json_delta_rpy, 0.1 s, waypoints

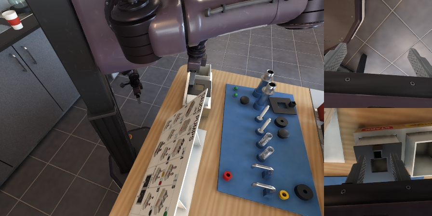R 293 -29 965, 0 0 -100, 46 89 0, 42. L 60 330 544, 0 0 -100, 0 100 0, 110. Base. Camera 26 -548 1478, 15 61 -78, 96 -27 -3

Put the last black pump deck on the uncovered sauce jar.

{"right": {"position": {"x": -0.3, "y": 0.1, "z": 10.6}, "rotation": {"roll": -0.4, "pitch": 0.2, "yaw": -0.6}}, "left": {"position": {"x": -0.4, "y": -0.1, "z": 0.4}, "rotation": {"roll": 0.0, "pitch": -0.1, "yaw": 0.0}}, "base": {"forward": 0.3, "left": -0.3, "turn_left": 0.0}}
